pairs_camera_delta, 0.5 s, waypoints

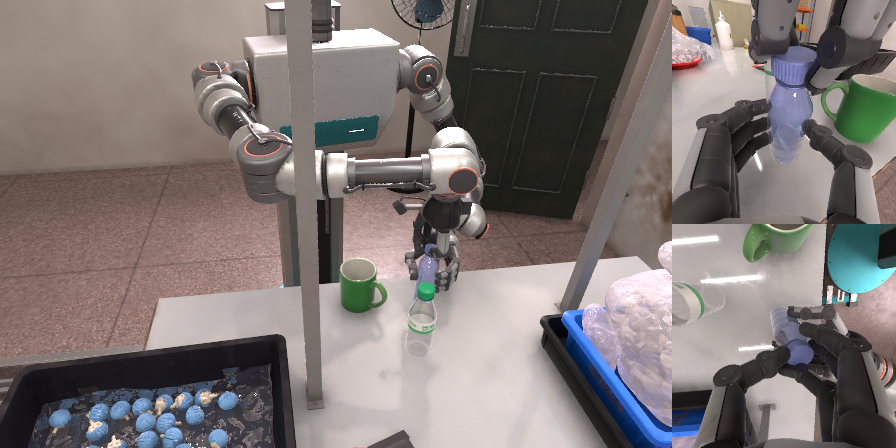R 202 61 954, -4 81 59, -13 -59 80, 20, tips 0 -2 135, 23 25 147, 0 36 149, -23 -2 137. L 204 118 1004, -37 65 -67, -93 -21 31, 36, tips 0 30 145, 23 -23 145, 0 -23 145, -23 -22 145. Base. Camera 1475, 0 -83 -57

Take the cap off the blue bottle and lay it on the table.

R: position x=+2 y=-1 z=-2 rotation rx=+0.3 ry=-9.5 rz=-5.0 grip=-19 thumb thumb_x=+0 thumb_y=+22 thumb_z=-16 index index_x=+0 index_y=-1 index_z=-1 middle middle_x=+1 middle_y=-40 middle_z=-14 ring ring_x=-2 ring_y=-2 ring_z=-2 | L: position x=-1 y=+5 z=+2 rotation rx=+0.6 ry=+0.4 rz=+0.2 grip=-15 thumb thumb_x=+0 thumb_y=-32 thumb_z=-12 index index_x=+0 index_y=+16 index_z=-4 middle middle_x=+0 middle_y=+16 middle_z=-4 ring ring_x=+0 ring_y=+13 ring_z=-4 | base forward=+0 left=+0 turn_left=+0.0
